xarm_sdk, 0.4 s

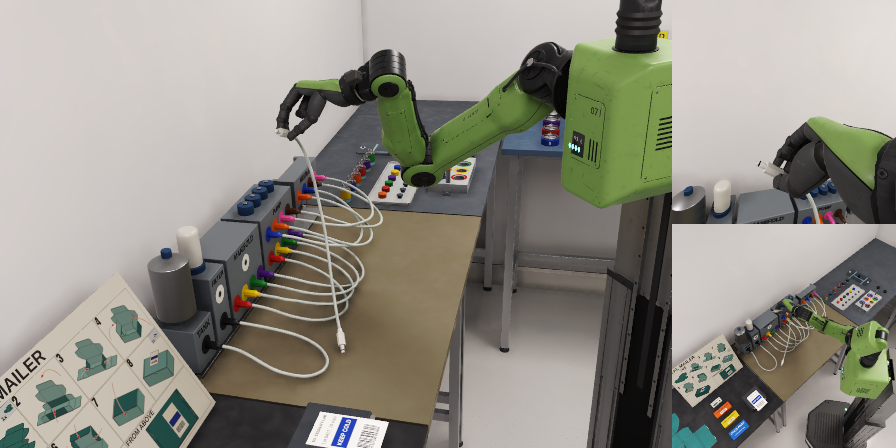R 525 -375 1288, 62 -9 -78, 35 -86 38, 8, tips 15 34 124, 25 56 126, 6 56 125, -10 43 56. Base. Camera 884 908 1720, -29 -85 -43, -93 35 -6
arm.set_servo_cartesian([524.7, -375.4, 1288.5, 154.3, -30.1, 35.6])
arm.set_gripper_position(67)
arm.move_thumb(14.7, 33.6, 124.5)
arm.move_index(25.1, 56.5, 125.7)
arm.move_middle(5.8, 55.8, 125.1)
arm.move_ring(-10.1, 42.8, 55.7)
base.move(0.0, 0.0, 0.0)

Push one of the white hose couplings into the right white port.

arm.set_servo_cartesian([520.4, -374.5, 1290.5, 154.0, -30.2, 35.6])
arm.set_gripper_position(0)
arm.move_thumb(18.1, 60.0, 113.7)
arm.move_index(21.3, 42.4, 119.9)
arm.move_middle(5.2, 45.1, 119.3)
arm.move_ring(-10.1, 42.4, 56.0)
base.move(0.0, 0.0, -0.2)
